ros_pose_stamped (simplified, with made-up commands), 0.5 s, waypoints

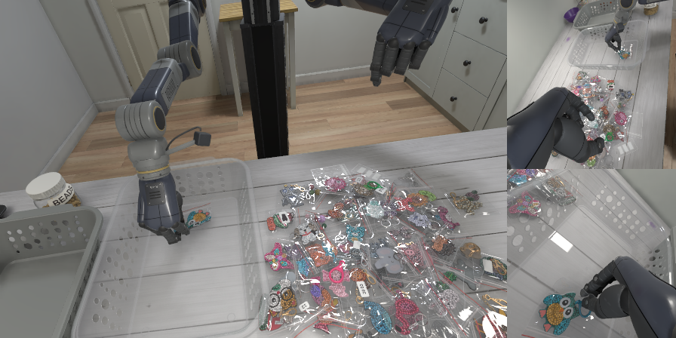R 735 -113 30, -18 -4 -98, 96 22 -19, 0, tips 15 39 125, 25 50 126, 6 53 126, -10 43 56, -22 42 51. L 568 284 276, -24 -3 -97, -79 59 17, 18, tips 15 -24 124, 15 -70 125, 6 -44 74, -10 -40 66, -21 -39 59. Camera 1081 134 502, -74 -16 -65, -11 99 -11
right_pose: {position: {x: 0.7347, y: -0.1128, z: 0.0298}, orientation: {x: -0.622, y: -0.778, z: 0.073, w: 0.059}}
right_gripper: {position: 0.0000}
right_thumb: {thumb_x: 0.0150, thumb_y: 0.0391, thumb_z: 0.1253}
right_index: {index_x: 0.0248, index_y: 0.0505, index_z: 0.1258}
right_middle: {middle_x: 0.0064, middle_y: 0.0527, middle_z: 0.1259}
right_ring: {ring_x: -0.0100, ring_y: 0.0428, ring_z: 0.0559}
right_little: {little_x: -0.0218, little_y: 0.0420, little_z: 0.0510}
left_pose: {position: {x: 0.5678, y: 0.2839, z: 0.2758}, orientation: {x: 0.449, y: -0.885, z: -0.040, w: 0.116}}
left_gripper: {position: 0.0178}
left_thumb: {thumb_x: 0.0152, thumb_y: -0.0238, thumb_z: 0.1242}
left_index: {index_x: 0.0154, index_y: -0.0695, index_z: 0.1251}
left_middle: {middle_x: 0.0063, middle_y: -0.0436, middle_z: 0.0743}
left_ring: {ring_x: -0.0098, ring_y: -0.0400, ring_z: 0.0658}
left_little: {little_x: -0.0211, little_y: -0.0388, little_z: 0.0593}

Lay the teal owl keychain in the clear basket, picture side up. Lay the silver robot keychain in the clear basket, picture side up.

right_pose: {position: {x: 0.7346, y: -0.1127, z: 0.0294}, orientation: {x: -0.622, y: -0.778, z: 0.073, w: 0.059}}
right_gripper: {position: 0.0323}
right_thumb: {thumb_x: 0.0150, thumb_y: 0.0202, thumb_z: 0.1241}
right_index: {index_x: 0.0246, index_y: 0.0721, index_z: 0.1259}
right_middle: {middle_x: 0.0061, middle_y: 0.0741, middle_z: 0.1255}
right_ring: {ring_x: -0.0100, ring_y: 0.0395, ring_z: 0.0634}
right_little: {little_x: -0.0209, little_y: 0.0388, little_z: 0.0572}
left_pose: {position: {x: 0.5679, y: 0.2838, z: 0.2758}, orientation: {x: 0.449, y: -0.885, z: -0.040, w: 0.116}}
left_gripper: {position: 0.0183}
left_thumb: {thumb_x: 0.0151, thumb_y: -0.0242, thumb_z: 0.1239}
left_index: {index_x: 0.0149, index_y: -0.0698, index_z: 0.1253}
left_little: {little_x: -0.0208, little_y: -0.0386, little_z: 0.0592}
